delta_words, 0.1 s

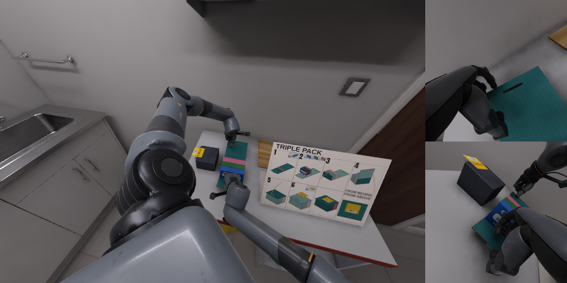R 76 644 362, 0 99 12, 6 -12 99, 17, tips 17 22 110, 26 66 109, 6 44 75, -13 40 67. L 121 631 667, -1 100 -6, -8 -6 -99, 30, tips 17 -16 108, 27 -81 110, 6 -44 75, -13 -40 67. Base. Head 57 43. Camera 673, 0 68 73, 100 0 0

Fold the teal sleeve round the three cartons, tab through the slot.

R right 4 up 19 away 11 tipaway 4 tipright 1 close 16t500507496i500501500m500500500r500501500 L left 3 up 22 near 15 tipaway 0 close 3t500500500i499508497m500500500r500501500
